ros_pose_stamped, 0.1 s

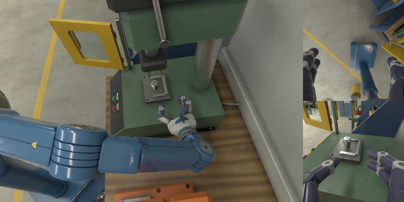R 529 -524 206, 54 78 -32, 83 -55 7, 51, tips 0 -35 145, 12 33 146, -12 34 146. L 546 225 460, 0 0 -100, 0 -100 0, 126, tips 0 75 145, 12 -74 147, -12 -74 147. Camera 237 -724 817, 36 38 -85, 61 -78 -8
right_pose: {position: {x: 0.5290, y: -0.5236, z: 0.2064}, orientation: {x: -0.706, y: -0.401, z: -0.528, w: 0.250}}
right_gripper: {position: 0.0514}
right_thumb: {thumb_x: 0.0000, thumb_y: -0.0349, thumb_z: 0.1455}
right_index: {index_x: 0.0115, index_y: 0.0334, index_z: 0.1465}
right_middle: {middle_x: -0.0115, middle_y: 0.0338, middle_z: 0.1462}
left_pose: {position: {x: 0.5462, y: 0.2247, z: 0.4602}, orientation: {x: -1.000, y: 0.000, z: 0.002, w: 0.000}}
left_gripper: {position: 0.1261}
left_thumb: {thumb_x: 0.0000, thumb_y: 0.0751, thumb_z: 0.1454}
left_index: {index_x: 0.0115, index_y: -0.0741, index_z: 0.1465}
left_middle: {middle_x: -0.0115, middle_y: -0.0741, middle_z: 0.1465}

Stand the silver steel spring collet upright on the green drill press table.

finished: true
